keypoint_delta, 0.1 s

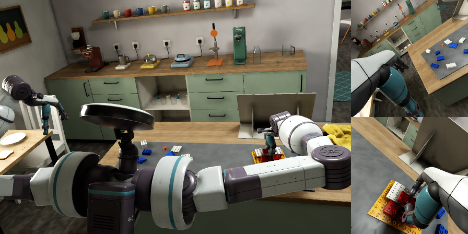R 372 908 1406, -2 100 0, 4 0 100, 13, tips 25 34 134, 26 80 136, 9 56 78. L -625 567 1295, 0 100 0, -29 0 -96, 119, tips 21 14 152, 30 -130 154, 6 -130 154. Base. Camera 962, -5 42 90, 99 13 0

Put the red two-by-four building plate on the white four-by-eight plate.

R501504501499500512498500485t501515493i503486493m500500500 L500500500500500500500500499i500500500m500500500 B500500500
